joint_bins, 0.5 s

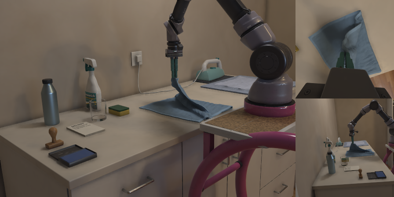R joints -13 34 -30 102 6 58 -11, 781 -187 162, -1 0 -100, -52 -86 0, 4. Camera -317 1015 456, 71 -66 -25, -68 -73 -4

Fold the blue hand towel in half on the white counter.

114 137 132 112 127 135 147 0
